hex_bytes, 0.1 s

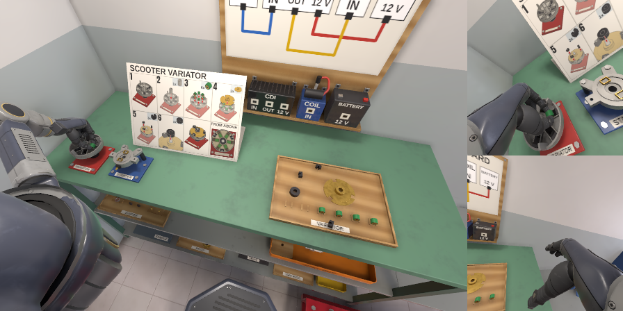R 484 293 89, 0 87 49, 69 -36 63, 96, tips 15 -12 123, 21 106 124, 4 106 125, -13 107 122, -28 104 102. L -505 545 485, 5 100 -1, -22 0 -98, 2, tips 17 -34 124, 16 -58 126, 7 -45 63, -10 -43 56, -22 -41 51. Base. Head 18 52. Camera 1423, 0 78 62, 100 0 0

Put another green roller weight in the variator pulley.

8008008008008008000008008008008008008008008008008008008008008008007FF80180C800800800FFF7F48448197F37BD81B800800800800800800800800800800800800800800
